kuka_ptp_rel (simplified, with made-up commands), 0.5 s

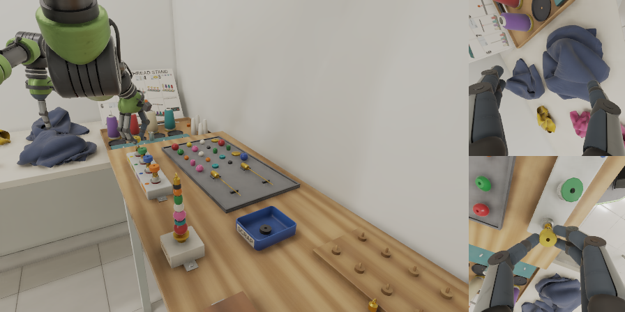R joints -42 19 70 -32 -63 -125, 524 111 93, 0 0 -100, -100 8 0, 19, tips 0 -18 145, 12 18 146, -12 17 146. L joints 28 8 94 -6 -108 -8, 520 467 148, 49 27 -83, -80 -25 -55, 126, tips 0 75 145, 12 -74 147, -12 -74 147. Torso joints 812. Base. Camera -157 -542 419, 84 37 -40, 41 -91 1

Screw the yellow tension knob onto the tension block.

R: PTP_REL {A1 0.17, A2 0.08, A3 -1.28, A4 -0.22, A5 1.00, A6 0.38}
R: GRIP(3.9)
